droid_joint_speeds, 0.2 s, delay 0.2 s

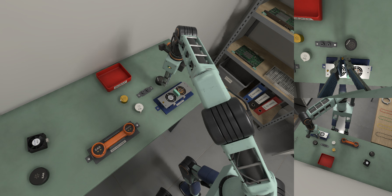R joints -19 47 -62 77 -138 -79 -55, 573 -162 82, 1 0 -100, 21 -98 0, 8. Torso joints 254. Base. Camera 366 335 722, 27 -47 -84, -71 -68 15

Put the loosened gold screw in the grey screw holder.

[-0.06, 0.22, 0.03, -0.22, 0.16, -0.04, 0.71, 1.00, 0.000, 0.000, 0.000, 0.00]
